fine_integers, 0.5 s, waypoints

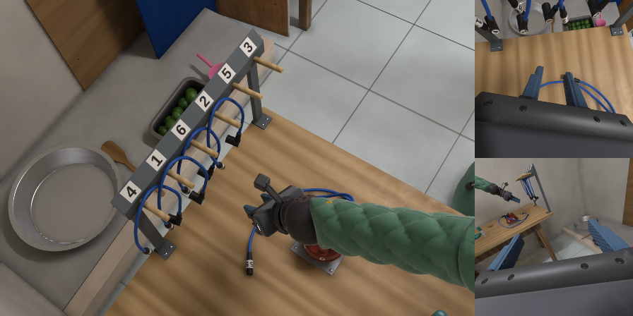R 594 -72 187, 39 92 -7, 91 -39 -10, 110. L 582 786 145, 66 -5 -75, -25 -96 -15, 36. Camera 282 1062 1198, 34 -29 -89, -78 -62 -10
59390,-7199,18707,-15876,-9467,-13839,11000,58184,78631,14547,-28575,4417,-10804,3563

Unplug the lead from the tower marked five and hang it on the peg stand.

59372,-7206,18716,-15873,-9477,-13822,11000,52967,74741,15967,-27498,10635,-5951,3563
